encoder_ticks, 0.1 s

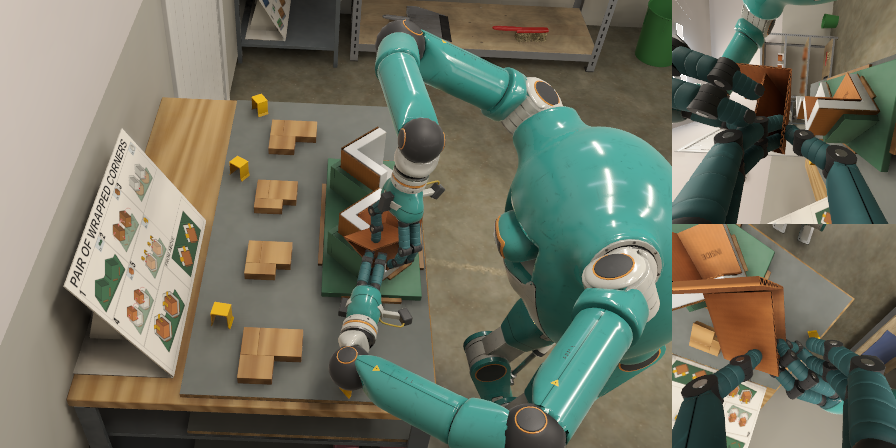R joints 139 39 -79 98 -71 87 157, 429 59 257, 16 6 -98, -39 92 -1, 48, tips 0 -33 146, 12 32 147, -12 32 147. L joints 89 70 -73 96 3 65 76, 447 58 219, -35 -94 0, 0 0 -100, 0, tips 0 7 145, 12 -6 146, -12 -6 146. Torso joints 407. Base. Camera 687 930 1228, -13 -69 -71, -99 15 4
3625,2494,1152,3166,1238,3033,3831,48,0,-33,146,12,32,147,-12,32,147,3061,2849,1213,3138,2079,2784,2912,0,0,7,145,12,-6,146,-12,-6,146,407,0,0,2048

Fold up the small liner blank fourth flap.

3623,2498,1154,3168,1238,3029,3829,33,0,-28,145,12,32,147,-12,33,147,3062,2848,1214,3140,2081,2781,2913,0,0,-23,126,12,19,131,-12,19,131,407,0,0,2048
